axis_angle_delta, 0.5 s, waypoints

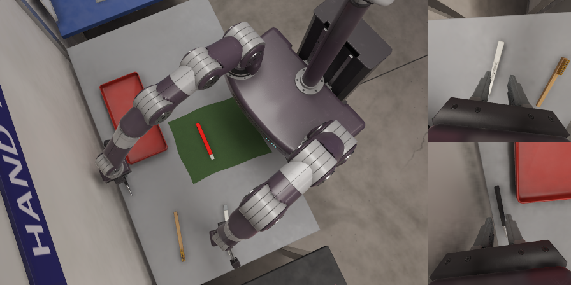R 605 -205 55, 9 -3 -100, -97 22 -10, 29. L 445 201 68, -1 0 -100, 88 -48 0, 38. Base. Camera 449 173 1462, -13 -18 -98, -78 63 -1

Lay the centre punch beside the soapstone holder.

right position: 0.4 0.0 -1.5; rotation: 0.03 -1.00 -0.07 0.9
left position: -1.1 1.2 -3.3; rotation: 0.00 0.00 -1.00 4.8
base: 0.0 0.0 0.0
